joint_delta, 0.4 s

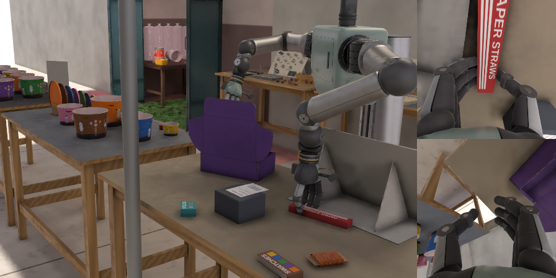R joints 95 89 -101 130 -60 -5 36, 445 -337 172, 36 25 -90, -10 97 24, 29, tips 0 -24 145, 23 23 147, 0 23 147, -23 23 147. L joints 88 83 -121 130 -63 -24 -6, 305 385 23, 4 4 -100, 74 67 5, 31, tips 0 25 145, 23 -23 147, 0 -23 146, -23 -23 146. Torso joints 781. Base. Camera 797 1792 625, -13 -96 -25, -99 13 1

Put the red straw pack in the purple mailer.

R500500500500500500500499t500500500i500501499m500500500r500500500 L518508518518464515520486t500486496i500508498m500507498r500508498 B500500500
